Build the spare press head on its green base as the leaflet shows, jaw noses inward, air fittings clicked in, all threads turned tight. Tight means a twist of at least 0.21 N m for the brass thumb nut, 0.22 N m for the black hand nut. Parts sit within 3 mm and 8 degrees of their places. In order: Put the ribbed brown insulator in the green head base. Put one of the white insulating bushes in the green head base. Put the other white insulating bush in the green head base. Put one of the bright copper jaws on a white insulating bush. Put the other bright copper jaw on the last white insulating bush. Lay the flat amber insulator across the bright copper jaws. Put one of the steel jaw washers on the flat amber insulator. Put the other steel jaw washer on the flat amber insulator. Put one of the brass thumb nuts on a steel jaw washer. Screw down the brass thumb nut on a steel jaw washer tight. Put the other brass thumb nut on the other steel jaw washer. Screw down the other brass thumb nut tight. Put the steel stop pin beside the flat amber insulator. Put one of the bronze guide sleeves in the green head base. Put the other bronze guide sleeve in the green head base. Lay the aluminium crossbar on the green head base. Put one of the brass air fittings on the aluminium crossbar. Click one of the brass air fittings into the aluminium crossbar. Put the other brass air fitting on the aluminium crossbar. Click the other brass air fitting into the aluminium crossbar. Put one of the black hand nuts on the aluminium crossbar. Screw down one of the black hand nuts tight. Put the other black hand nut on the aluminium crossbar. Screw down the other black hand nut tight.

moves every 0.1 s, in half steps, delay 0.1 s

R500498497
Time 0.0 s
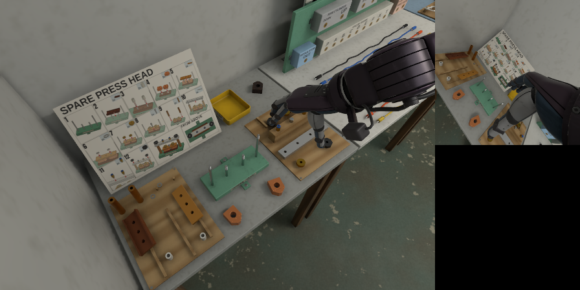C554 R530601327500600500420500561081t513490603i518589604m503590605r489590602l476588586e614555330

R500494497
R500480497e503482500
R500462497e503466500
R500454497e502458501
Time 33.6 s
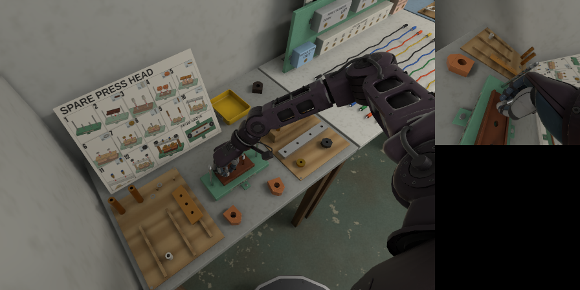C554 R495675347499600501406500465009t512526605i520545605m505549605r492535550l482534546e572595353

hold
Rt501505499m500497499r500500501
hold
Rt501502499i500499500m500498499r499500500
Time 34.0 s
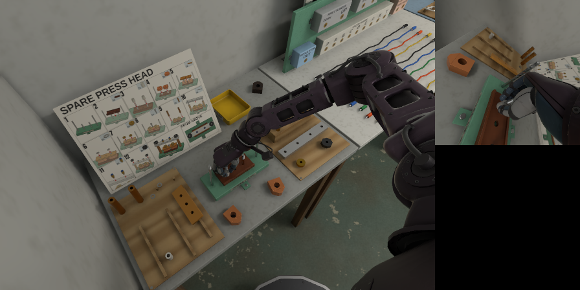C554 R495675347499600502406500465009t512526605i520545605m505549605r492535550l482534546e571594353

Rt499500500i500499500m499500500r500500499
Rt500498500i500502500m500502500
Rt500496500i500505500m500505500
Rt500494500i501511500m501507500r500500501l500500501
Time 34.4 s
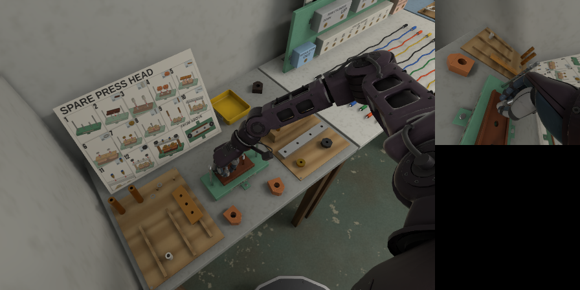C554 R495675347499600502406500465012t512524605i520546605m505551605r492534550l482534546e571594353

Rt500497500i500510500r500499503
Rr500499504
Rt501501500l500500501
Rl500500501
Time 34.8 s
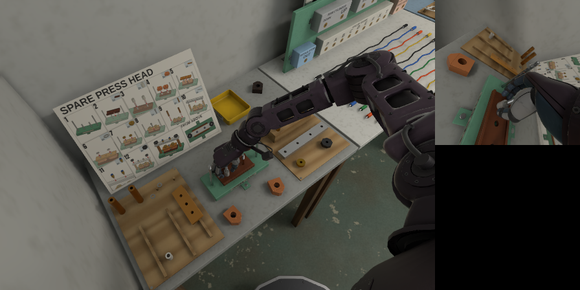C554 R495675347499600502406500465024t512521605i520557605m505557605r492533553l482534547e571594353

Rr500500501l500500501
Rl500499503
Rr500500501
hold
R500494497t500498500i500502500m500502500
R500478497
R500454497m500502500
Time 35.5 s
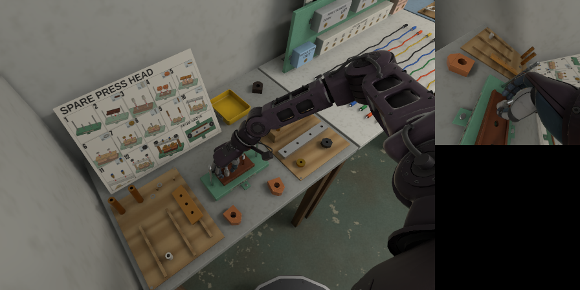C554 R495675347499600501406500465024t513521605i520558605m505558605r492533555l482533550e571594353

R498420496
R495394491500496500500
R488382480500490500500
R480388468500480500500
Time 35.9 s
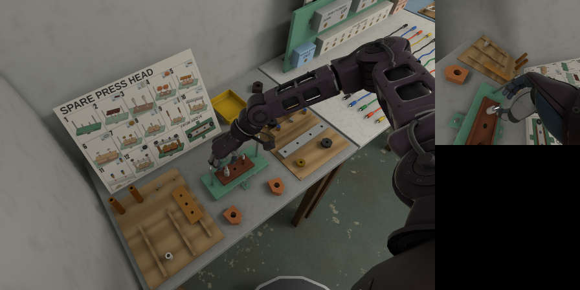C554 R494660347499600502407500464027t513520605i520559605m505559605r492533555l482533550e575586355

R465440445500466500500
R450498425498452499500
R442536413498446499500
R441544412498444499500
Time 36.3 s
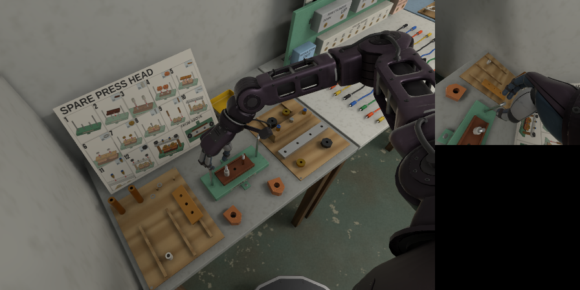C554 R488647337499600502417500445027t513520605i520559605m505559605r492533555l482533550e570587355

R443546412498444499500
R446546411500444500500e401556472
R445546410500444500500e397548464
R443546412500444500500
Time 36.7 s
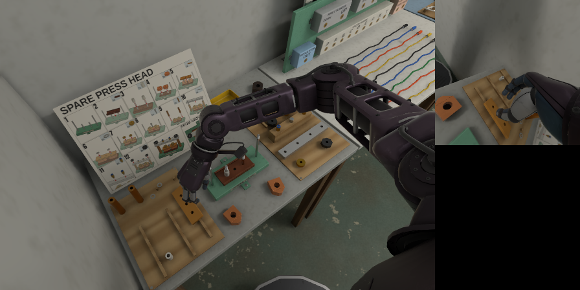C554 R476657319499600500445500417027t513520605i520559605m505559605r492533555l482533550e551600351

R443546412500444500500
R446546411501446498500
R448542418501448498500
R453540422500452500500e404514425
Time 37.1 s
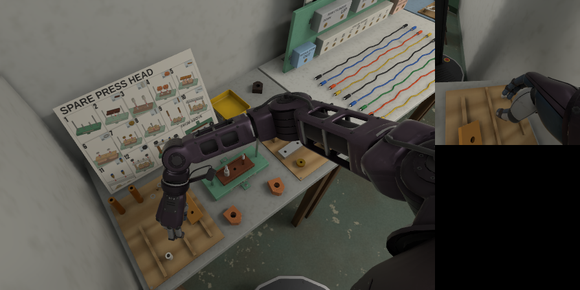C554 R465666302500600500481500402027t513520605i520559605m505559605r492533555l482533550e529609340

R465534442502464501500e426500442
R478526464502478501500e454498459
R491514482
R498504493
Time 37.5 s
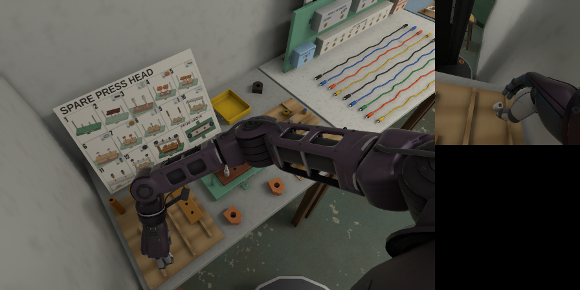C554 R457674290501600500508500400027t513520605i520559605m505559605r492533555l482533550e513611327

hold
hold
R500514497
R500526497
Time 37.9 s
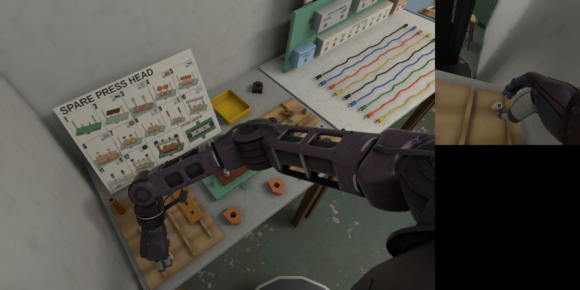C554 R456674289500600500509500400027t513520605i520559605m505559605r492533555l482533550e512611326

R500532497
R501528498
R501516498
hold
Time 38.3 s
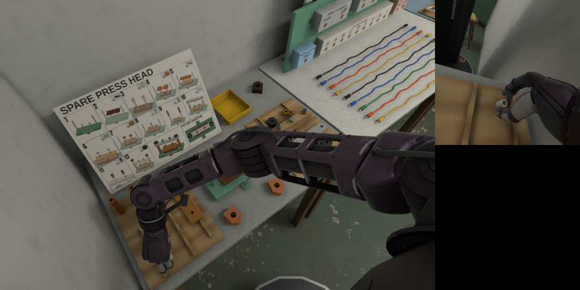C554 R456680289500600500509500400027t513520605i520559605m505559605r492533555l482533550e512613323

hold
Rt500506500i500496500m500495500
R501500498
Rt500506500i500496500m500495500
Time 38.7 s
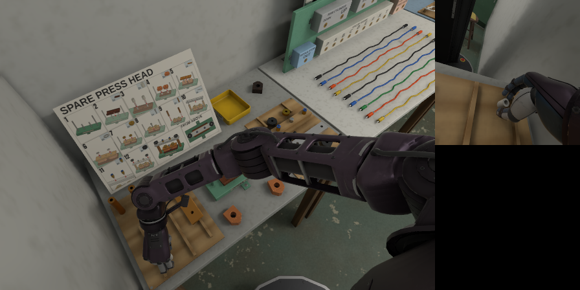C554 R456681289500600500509500400022t513522605i520557605m505557605r492533555l482533550e512614323

Rt500505500i500496500m500495500
R501498498500498500500t500505500i500496500m500495500
Rt500505500i500495500m500495500
Rt500500499i500495500m500499500
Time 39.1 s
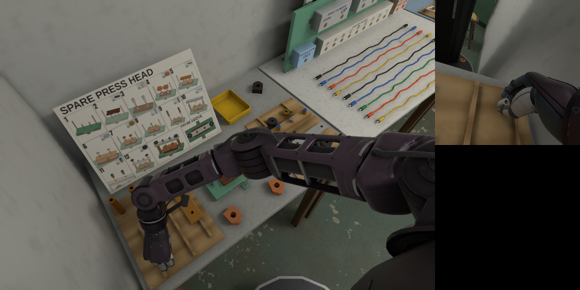C554 R456681289500600500510500400012t513528605i520552605m506552606r492533555l482533550e512614323

Rt500500499i500495500m500500499
R501500496i500495500
Ri500495500
Rt500505499i499499499m500497499l500500499
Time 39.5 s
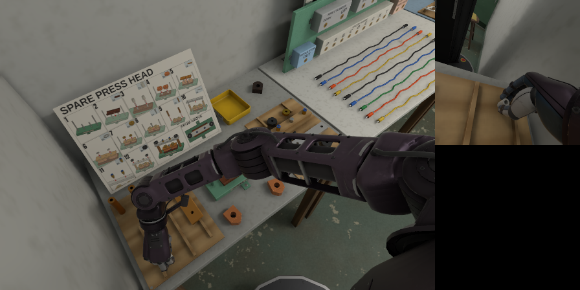C554 R456681289500600500510500400011t513526604i521547606m506552605r492533555l482533550e511614323

Rt501506499r500500498l501500498
Ri499500499
Rr500500498l501500498
Ri500497499r500500498
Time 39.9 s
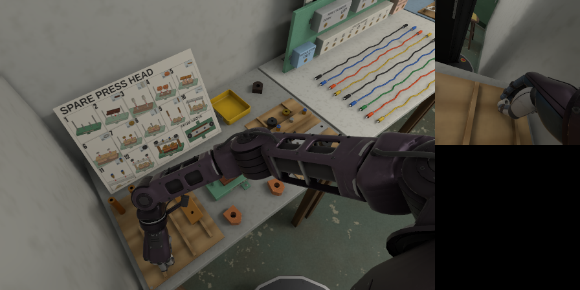C554 R456681289500600500510500400009t513528604i520548605m506551605r492533554l483533548e511614323

Rt500504499l500500498
hold
hold
R503476500500502500500r499501499l500501499
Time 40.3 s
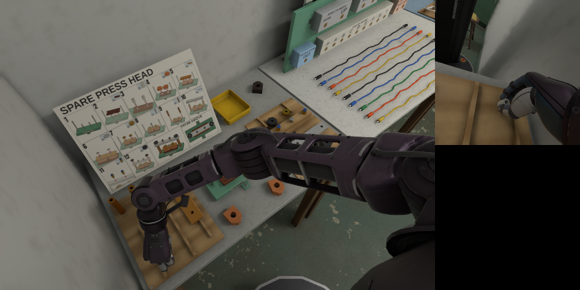C554 R456681289500600500510500400009t513528604i520548605m506551605r492533552l482533547e511614323

R506454502500506500500
R523442514500522500500
R542444522500540500500
R555454528500550500500e587478580
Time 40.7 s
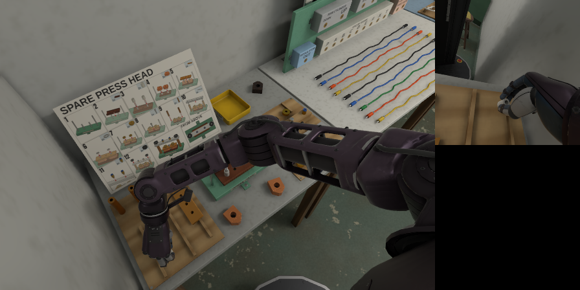C554 R459672291500600500499500400009t513528604i520548605m506551605r491534551l482534546e515611329

R558468527500552500500e586476569
R558482527498554499500t500505498m499497499
R556488526498554499500r500501499
R555490528500552500500
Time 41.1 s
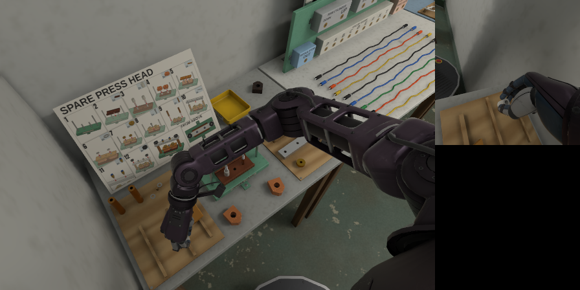C554 R471666297500600500462500407009t513528604i520547605m505551605r491534551l482534546e534607343

R555492530500552500500t500505499
R553492533498552499500
R549492538498554499500
R546490541500554500500
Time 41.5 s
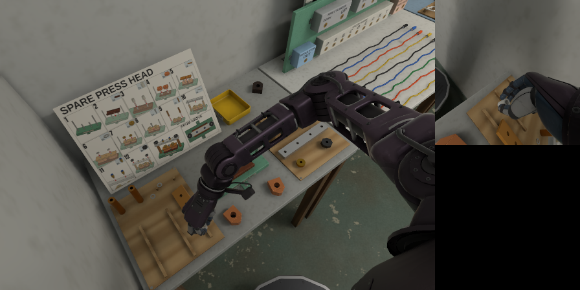C554 R482664304500600500431500427008t513528604i520547605m505551605r491535550l482534546e551603350

R544492544500554500500
R541492547500554500500
R538492552500554500500
R537492556500552500500
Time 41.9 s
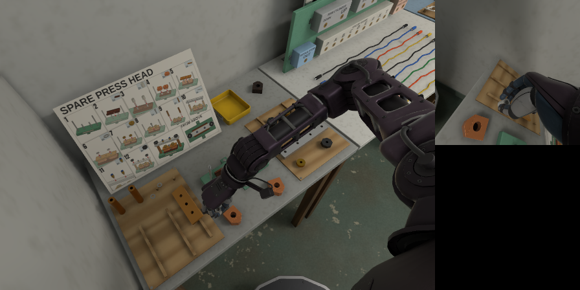C554 R491663314500600500409500458008t513528604i520547605m505551605r491535550l482534546e566598353

R533492561500552500500t499503499i499499500
R530492564500554500500
R526492566500554500500
R525492570501554498500
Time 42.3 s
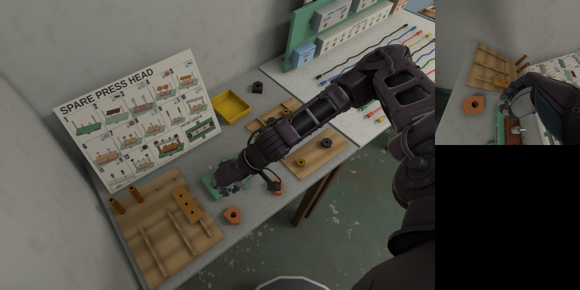C554 R498661327500600500400500495009t512528604i520547605m505551605r491535550l482534546e576591353

R522492573501554498500
R522494573500554500500
R521494575500554500500
R522498573501552498500
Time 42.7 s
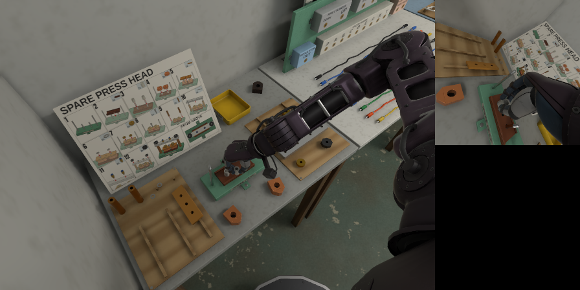C554 R503660342500600500405500532009t512528604i520547605m505551605r491535550l482534546e581585353

R521502572501550498500
R518510557500542500500
R511514537502530501500
R504510517
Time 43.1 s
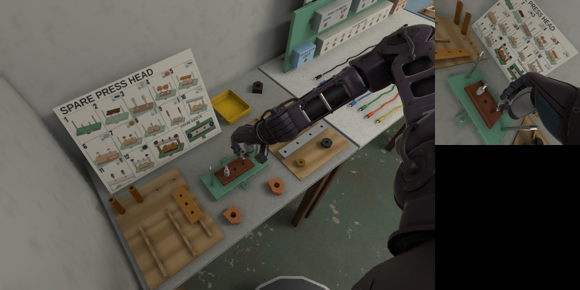C554 R507661355500600499421500561009t512528604i520547605m505551605r491535550l482534546e582582354

R501504506501504498500
hold
hold
hold
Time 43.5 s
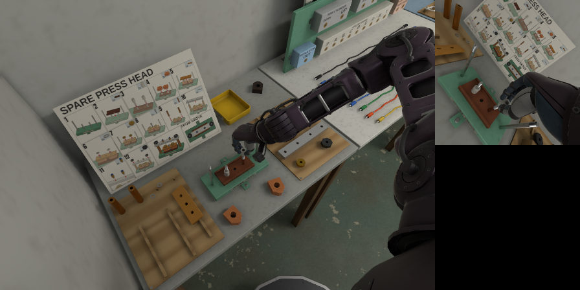C554 R507662357501600500423500564009t512528604i520547605m505551605r491535550l482534546e582583353

R501500496502500501500
R499500494
R499504494
R498508499
R500510500
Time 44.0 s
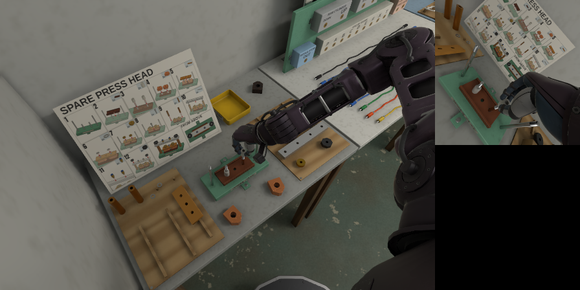C554 R507662357500600501423499564009t512528604i520547605m505551605r491535550l482534546e582583353

R498508499
R500508497
R500508497
R500506497
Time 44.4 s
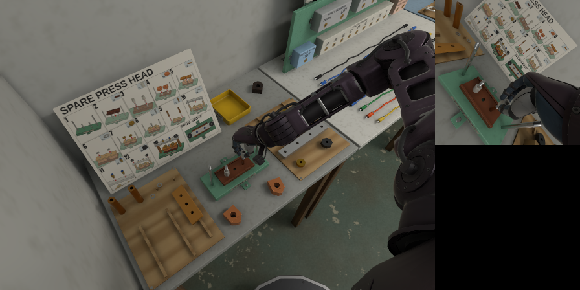C554 R507664357500600501423500564009t512528604i520547605m505551605r491535550l482534546e582585353

hold
hold
hold
R498514499
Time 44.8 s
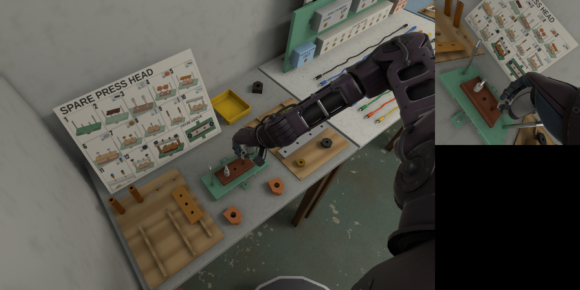C554 R507665357500600501423499564009t512528604i520547605m505551605r491535550l482534546e582585353

R498530499
R500540497
R500542497
R500534497
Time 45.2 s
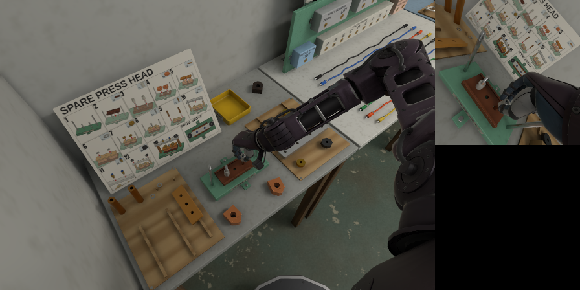C554 R507670357500600501423499564009t512528604i520547605m505551605r491535550l482534546e581589352

R500524497
hold
hold
hold
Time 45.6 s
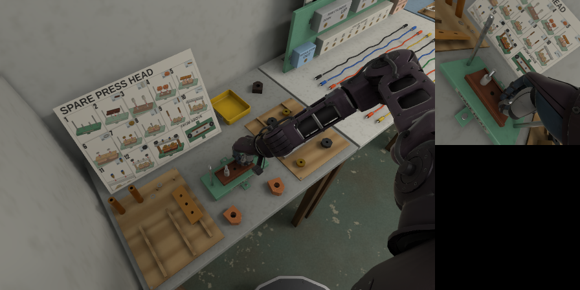C554 R507676357500600501423499564009t512528604i520547605m505551605r491535550l482534546e580593352

Rt500502500i500499500m500498500
Rt500499500i500499500m500499500
Rt500498500i500502500m500502500
Rt500496500i500505500m500504500
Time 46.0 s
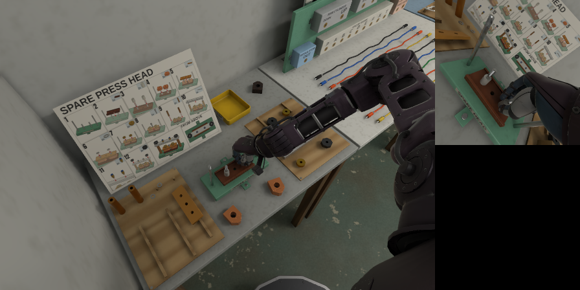C554 R507675357500600501423499564010t512527604i520547606m505552606r491535550l482534546e580593352

Rt500494500i500510500m500506500r500500501l500500501
R500500500t501496500i500508500r500500502l500499502
Rm500502500l500499503
Rr500500502
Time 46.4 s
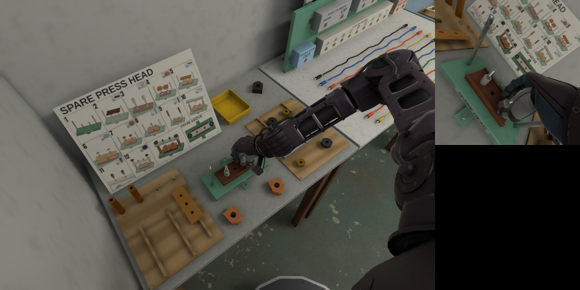C554 R507676357500600501423499564022t512522604i520556605m505558606r492535552l482533547e580593352

hold
Rr500500502l500500502
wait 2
R500478497t500488500i500512500m501511500r500499501l501500500
R500454497t500483500i500517500m501517500
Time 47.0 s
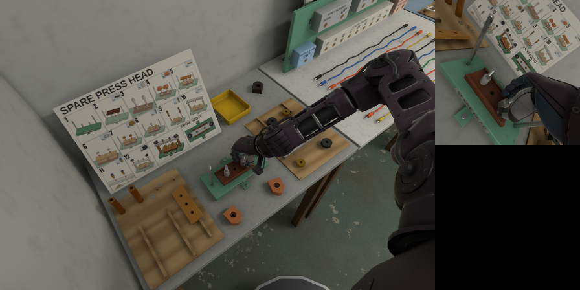C554 R507675357500600501423500564024t513522604i520557605m505558606r492535555l482533550e580593352

R501420496500502500500t500485500
R506396492500504500500
R517382486500512500500
R530388476500520500500
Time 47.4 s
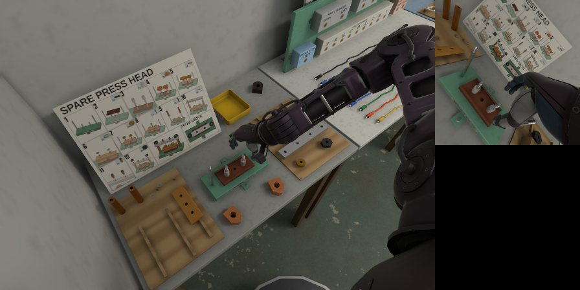C554 R509658356500600501424499565056t513505605i520574605m506574606r492534555l482533550e583582353

R550430458498532499500
R569484445498544499500
R573536443498548499500
R568566450500544500500
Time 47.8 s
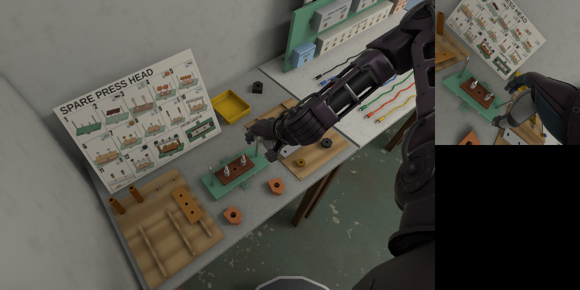C554 R520647347500600501443499582057t513504604i520574605m506574606r492534555l482533550e586568353

R553584458500534500500
R541588466500528500500
R528584476500518500500
R518578484500512500500e489562488
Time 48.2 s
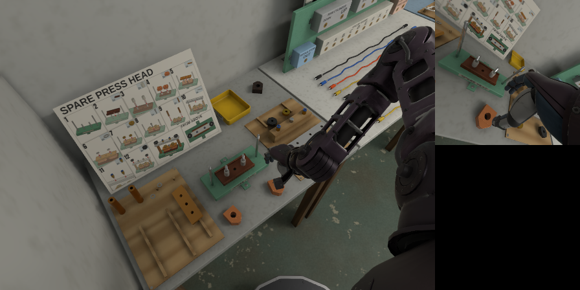C554 R530664340500600500464499593057t513504604i520574605m506574606r492534555l482533550e585582353

R509564492e492546491
R501548496500502500500e494534492
R501528496
hold
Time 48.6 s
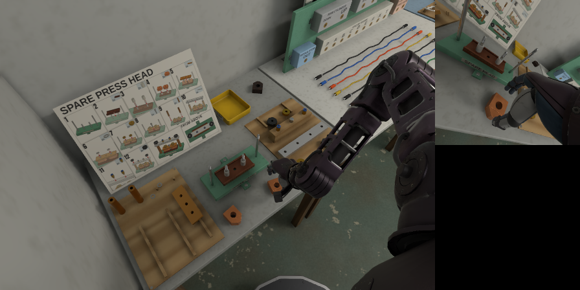C554 R532676338499600500467500594057t513504604i520574605m506574606r492534555l482533550e584593350

hold
hold
R498512499
R500526500
R501532498
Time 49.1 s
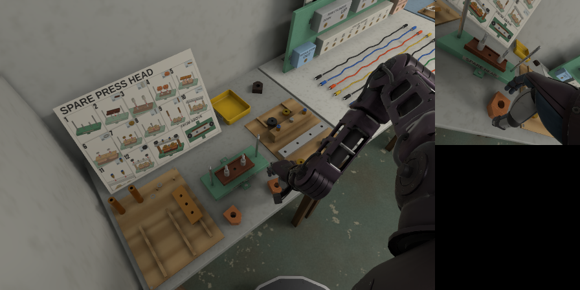C554 R532678338499600500467500594057t513504604i520574605m506574606r492534555l482533550e583595350

R500528497
R498516499
R498506499
hold
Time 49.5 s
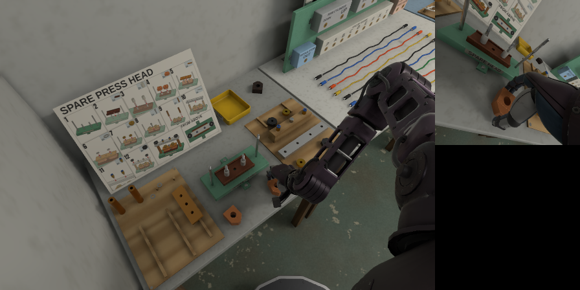C554 R532683338499600500467500594057t513504604i520574605m506574606r492534555l482533550e583598349

Rt500505500i500495500m500495500
hold
Rt500505500i500495500m500495500
Rt500505500i500495500m500495500
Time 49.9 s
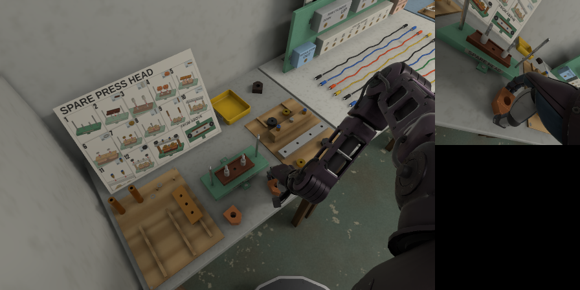C554 R532683338499600500467500594049t513508604i520570605m506570606r492534555l482533550e583599349

Rt500504500i500499500m500494500
Rt500501500m500499500
Rt500508500i500497500m499497499r500500499l500500499
Rt501515498i499493499m499493498r500500497l500500498
Rt501519497i499491499m500491498
Ri499491499m500491498l501500498
Rt501519497i500489499m500489498r500500498l501501498
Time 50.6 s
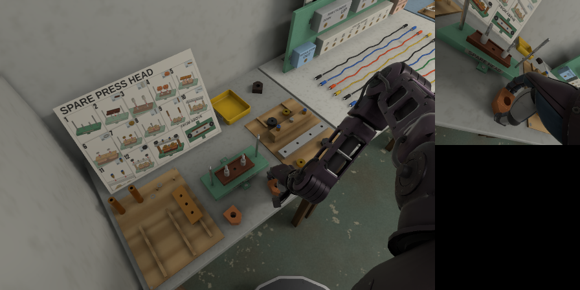C554 R532683338499600500467500594044t513512605i520568605m505568605r492534553l482533548e583599349

Rr500500498
Rr500500498l500500498
hold
R497486497500498500500i499490499r500500498l500500498
R493464499500492500500
R485450503500480500500
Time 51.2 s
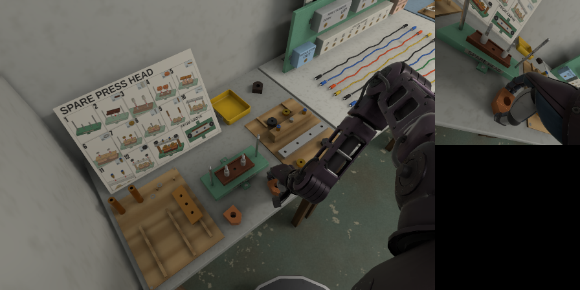C554 R532682338500600500466500594043t513511605i520567605m506567606r492534550l482533545e583598349

R472450505500462500500r500501498l500501499
R465458508500450500500
R461466509500444500500
R462474508500446500500
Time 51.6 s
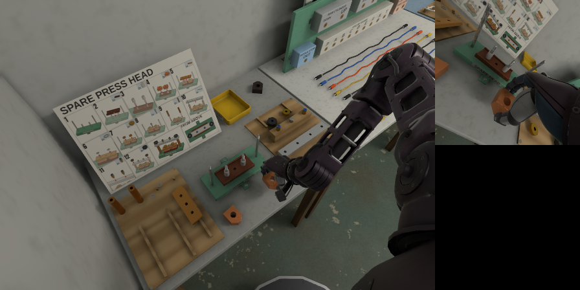C554 R527673340500600500445500584043t513511605i520567605m506567606r492534548l482534544e584589352

R460476508500444500500
R460476508500444500500r500501499l500501499
R461474509500444500500
R462474508500446500500
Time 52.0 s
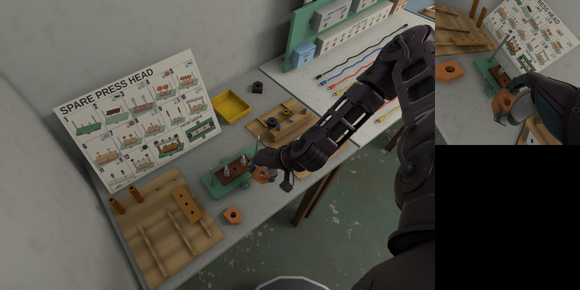C554 R519669342500600500417500556043t513511605i520567605m506567606r492535547l482535543e585581353

R462476508500446500500
R462476508500446500500
R464476509500448500500
R464476509500448500500
